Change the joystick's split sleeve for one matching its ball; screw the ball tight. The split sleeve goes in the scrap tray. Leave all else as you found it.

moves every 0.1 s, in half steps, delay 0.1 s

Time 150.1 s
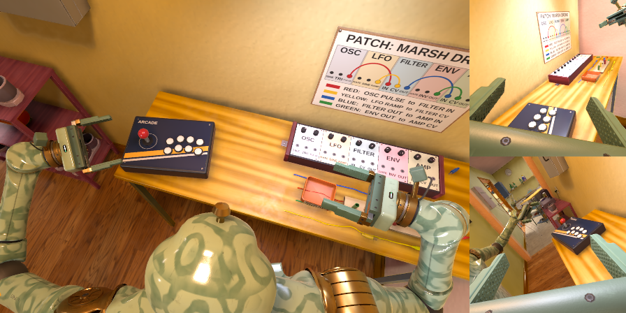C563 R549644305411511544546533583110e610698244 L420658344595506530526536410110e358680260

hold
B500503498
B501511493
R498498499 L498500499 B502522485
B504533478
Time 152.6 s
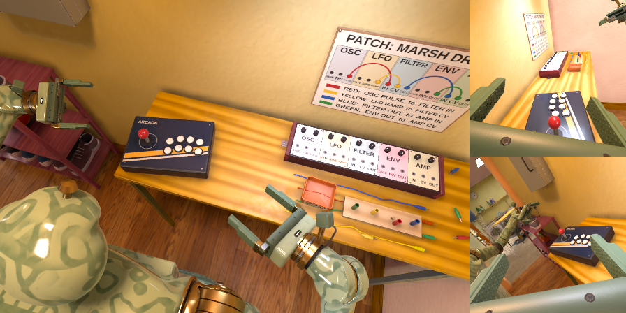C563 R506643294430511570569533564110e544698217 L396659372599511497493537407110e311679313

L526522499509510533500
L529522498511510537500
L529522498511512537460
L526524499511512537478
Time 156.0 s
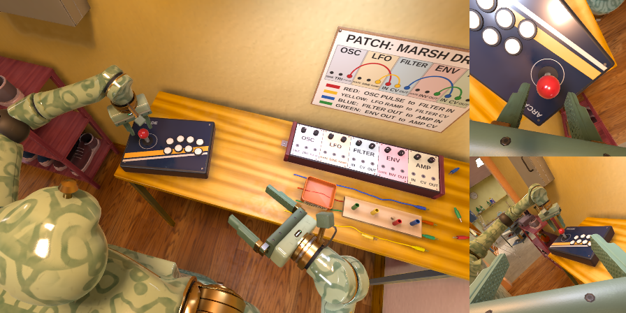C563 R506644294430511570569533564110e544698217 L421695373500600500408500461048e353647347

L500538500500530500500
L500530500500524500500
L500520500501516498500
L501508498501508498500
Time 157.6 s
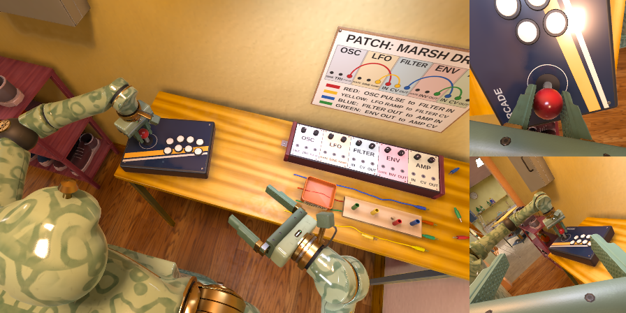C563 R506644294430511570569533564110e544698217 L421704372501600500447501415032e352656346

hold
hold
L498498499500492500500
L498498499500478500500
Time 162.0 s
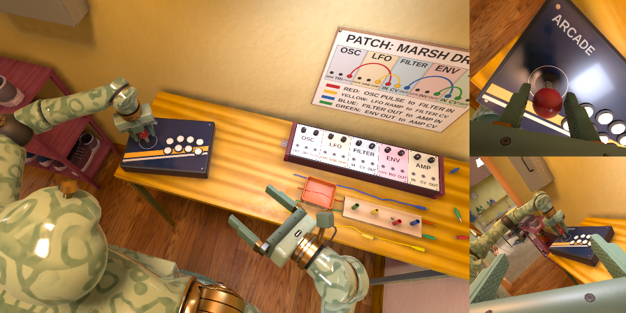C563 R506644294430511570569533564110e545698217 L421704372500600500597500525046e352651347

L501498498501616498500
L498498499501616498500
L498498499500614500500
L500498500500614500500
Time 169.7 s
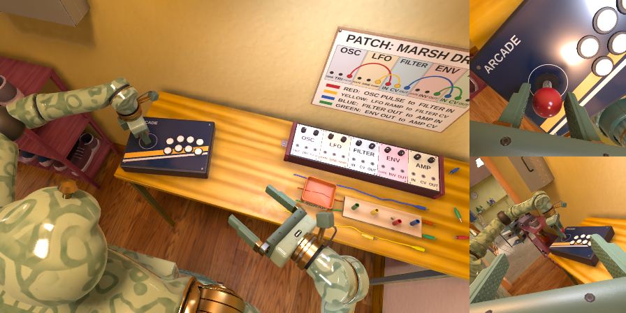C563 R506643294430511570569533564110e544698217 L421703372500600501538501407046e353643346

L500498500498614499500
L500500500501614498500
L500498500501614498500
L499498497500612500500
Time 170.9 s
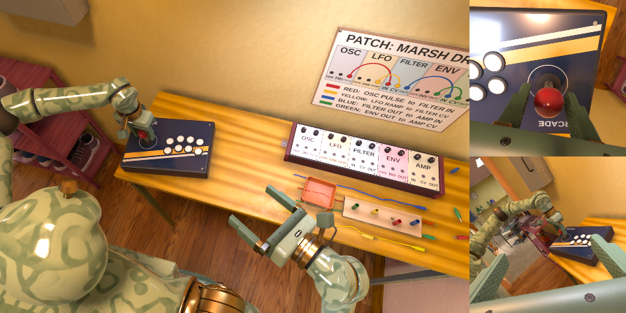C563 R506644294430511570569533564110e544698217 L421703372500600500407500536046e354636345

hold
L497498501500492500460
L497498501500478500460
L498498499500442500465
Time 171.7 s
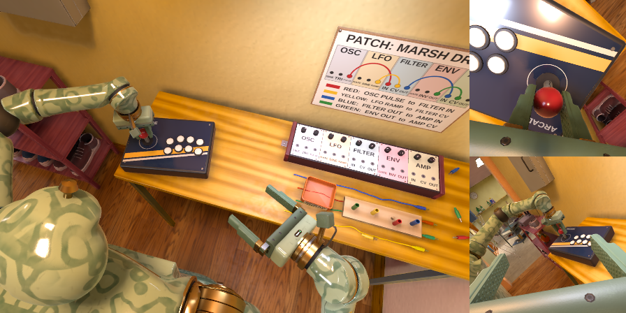C563 R506644294430511570569533564110e545698217 L421703373500600500405500470032e353638346

L498496499499386502500
L498496499499386502500
L498496499499386502500
L499496497499386502500
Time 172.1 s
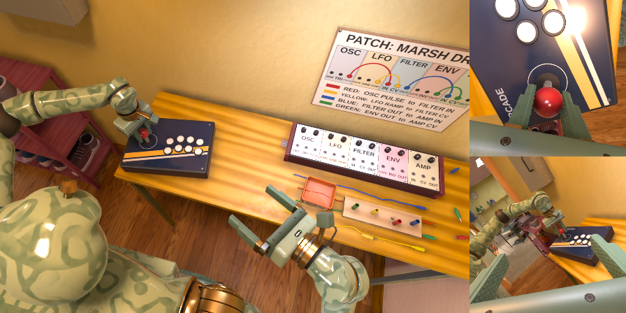C563 R506643294430511570569533564110e545698217 L421703373501600500447501415032e352640346

L499496497499386502500
L499496497499386502500
L499496497497386501500
L499496497497386501500
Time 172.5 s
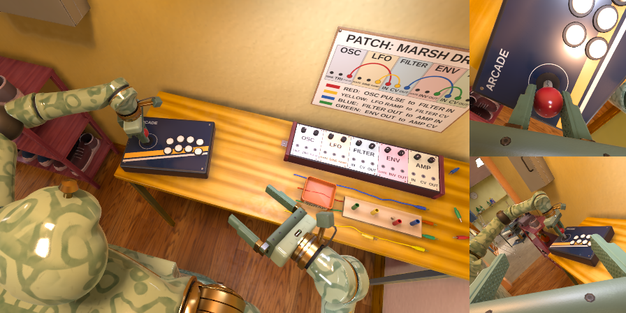C563 R506644294430511570569533564110e545698217 L421703372500600501535501407032e352643346

L499496497497386501500
L498496499497388501500e503522502
L498496499500388500500
L498496499500386500500
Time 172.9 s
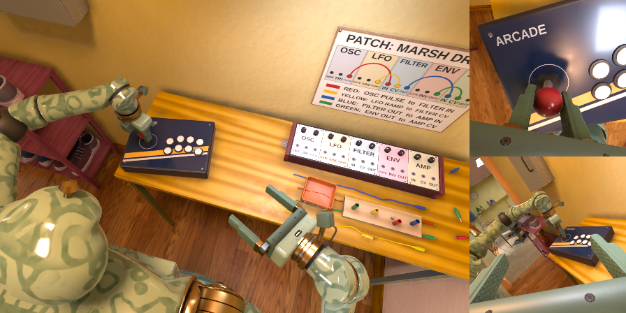C563 R506644294430511570569533564110e544698217 L421703372500600500588501452032e352646346

L498496499500386500500
L498496499500388500500
L498496499499388502500
L498496499499386502500
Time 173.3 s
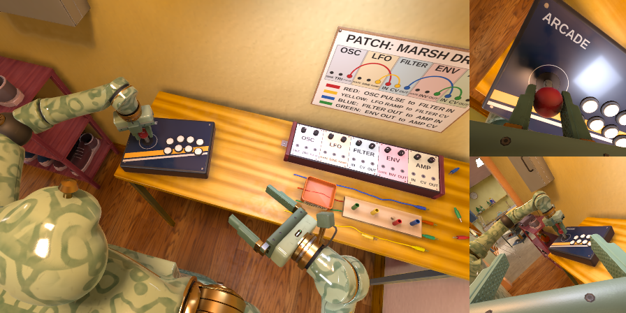C563 R506644294430511570569533564110e544698217 L421703372500600500595500531032e352651346

L498496499499386502500
L498496499499386502500
L498496499499386502500
L497496501499388502500
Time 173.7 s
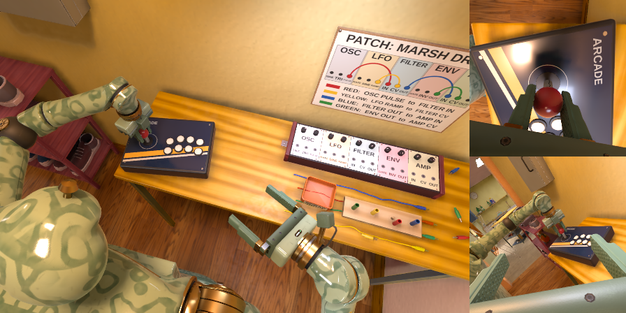C563 R506644294430511570569533564110e544698217 L421703372500600500542500591032e353655346

L496496500499386502500e507528500
L496496500499388502500
L497496498499394502500
L497496498499432502500
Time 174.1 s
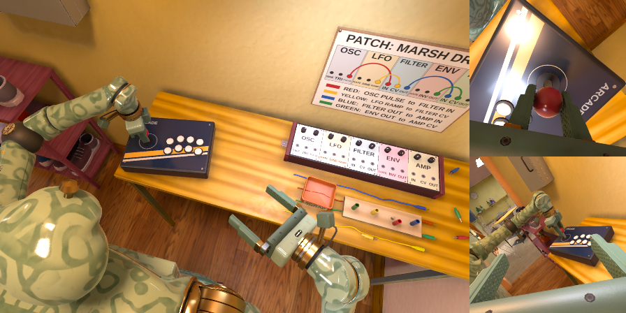C563 R506644294430511570569533564110e544698217 L421703373500600500463500593032e354661346

hold
L497496498500496500500
hold
hold
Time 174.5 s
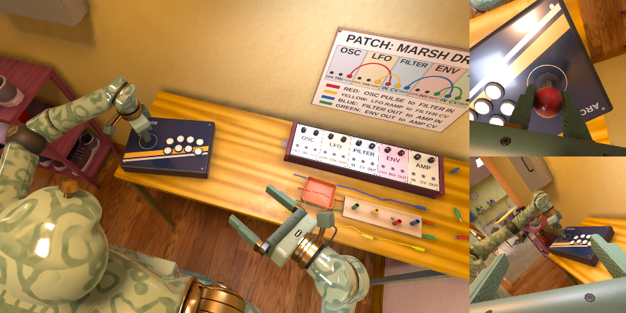C563 R506644294430511570569533564110e544698217 L421703373500600500437500577032e354663346

L497496498500510500514
L497496498498524499500
L497496498498558499500
L500500500500592500500
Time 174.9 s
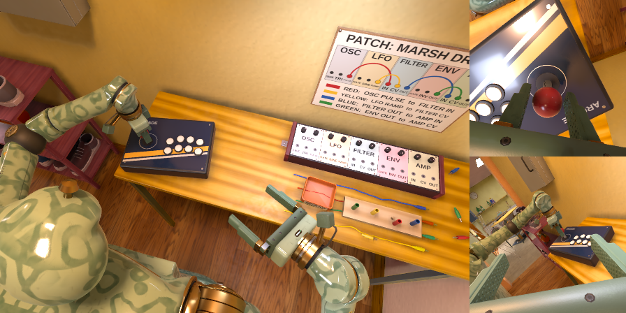C563 R506643294430511570569533564110e544698217 L421702373500600500442500581046e354662346

L501500498500610500500
L501500498501614498500
L498500499499614497500
L498498499500614500500
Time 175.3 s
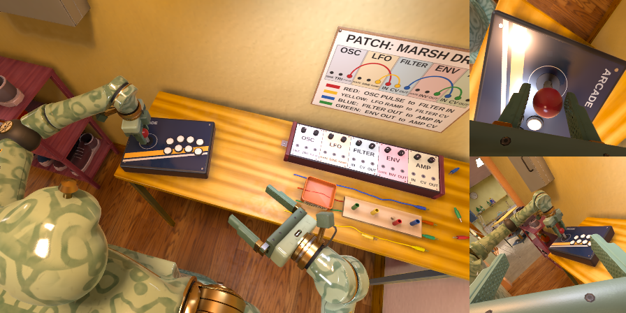C563 R506644294430511570569533564110e544698217 L421703372500600500521500598046e353656346

L500498500500612500500
L501498498501614498500
L500500500499614497500
L500498500498612499500
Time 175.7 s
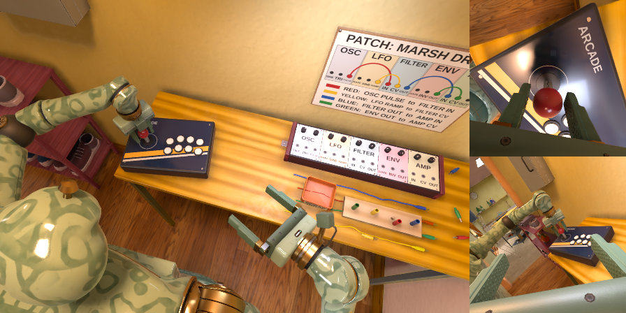C563 R506644294430511570569533564110e544698217 L421703372500600500586500552046e352651346

L501498498500612500500
L501498498501614498500
L498500499501614498500
L498500499501614498500
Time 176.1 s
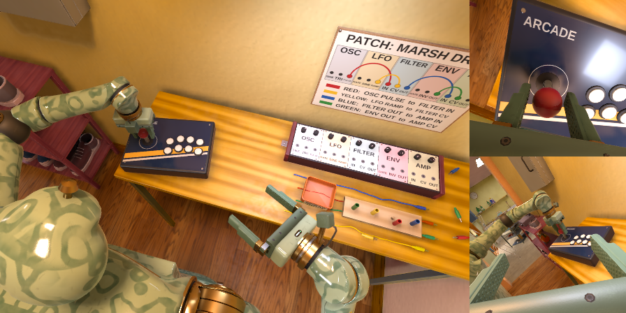C563 R506644294430511570569533564110e544698217 L421703372500600500596500474046e352646346

L500498500501614498500
L501498498500614500500
L501498498500612500500
L500500500498614499500
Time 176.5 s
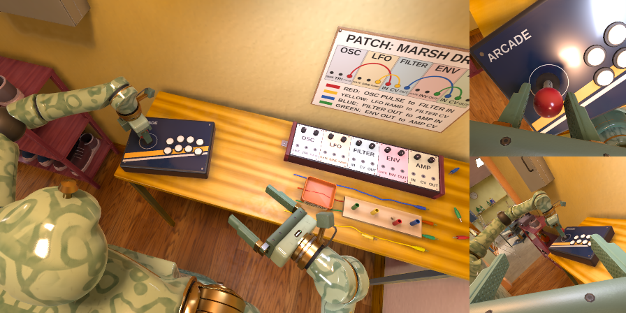C563 R506644294430511570569533564110e544698217 L421703373500600501556501417046e353643346

L500500500499612497500
L500500500501612498500
L498498499501612498500
L501498498500612500500
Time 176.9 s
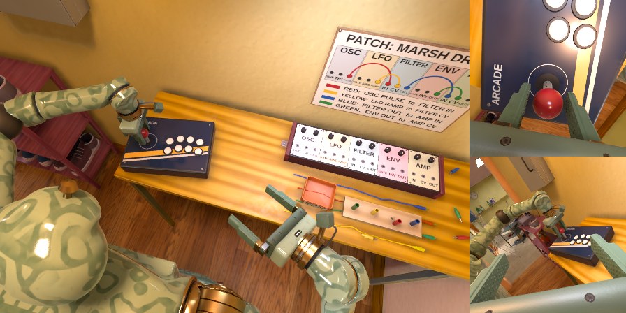C563 R506644294430511570569533564110e544698217 L421703373500600500467501405046e353639346

L499500497500614500500
L500498500501614498500
L498500499500614500500
L500498500500614500500
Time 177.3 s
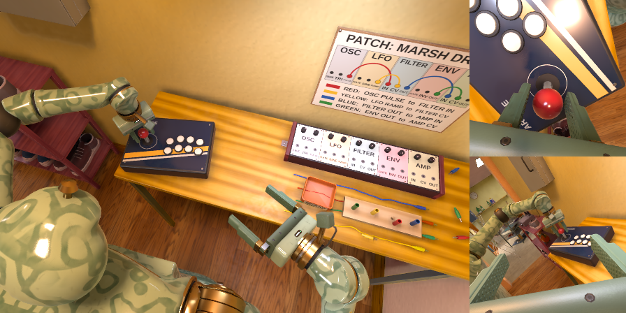C563 R506644294430511570569533564110e544698217 L421703372500600500414500449046e353637346

L501500498500612500500
L500500500501606498500
L500498500500570500500
L500498500500528500500
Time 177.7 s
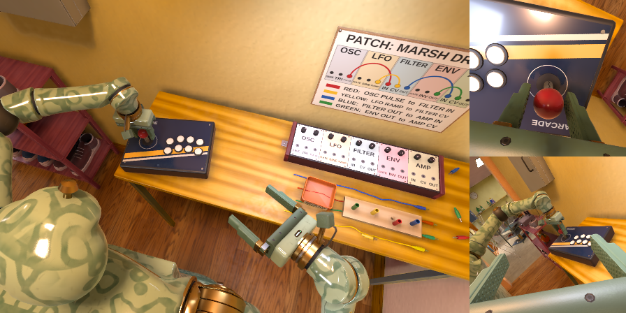C563 R506644294430511570569533564110e544698217 L421703372500600500404500527046e354635345

hold
hold
L498498499500490500460
L498498499500478500460
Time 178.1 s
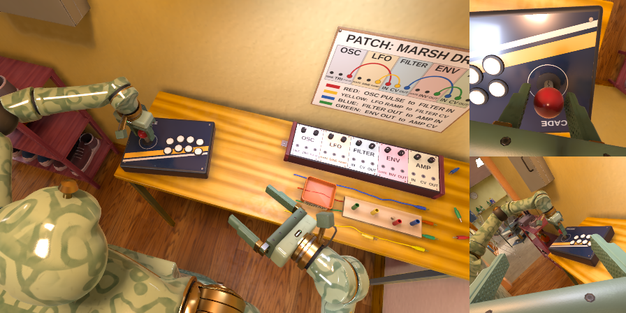C563 R506644294430511570569533564110e544698217 L421703373500600500408500538046e354635345

L498498499500444500466
L498498499500408500500
L497496498500390500500
L497496498499386502500
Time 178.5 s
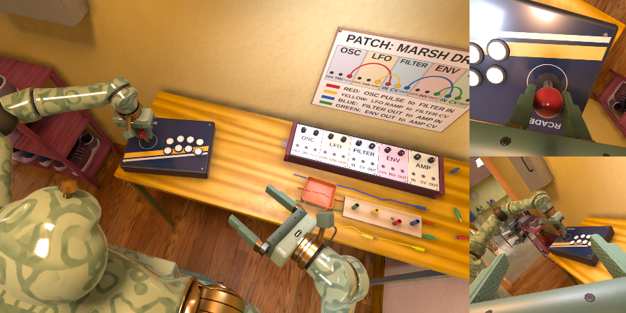C563 R506644294430511570569533564110e544698217 L421703373500600500400500491032e353636345

L497496498499386502500e496518502
L497496498499386502500
L497496498499386502500
L497496498499386502500
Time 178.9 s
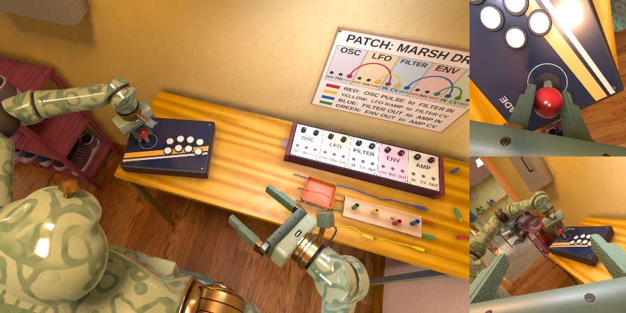C563 R506644294430511570569533564110e544698217 L421703373500600500431501428032e353639346

L498496496499386502500
L498496496499388502500
L498496496497386501500
L498496496497386501500
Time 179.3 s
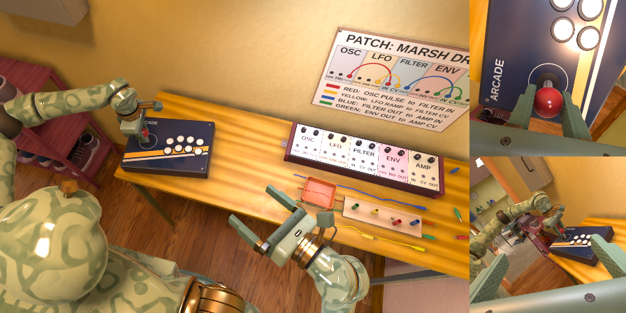C563 R506644294430511570569533564110e544698217 L421703372500600501504501400032e352642346

L498496496497386501500
L498496496497386501500
L498496496497386501500
L498496496499386502500
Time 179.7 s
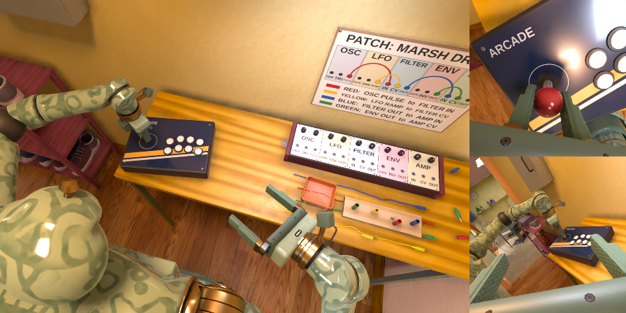C563 R506644294430511570569533564110e544698217 L421703372500600501576501435032e352645346

L498496496499386502500
L498496496500386500500
L498496496499384502500
L498496496499386502500
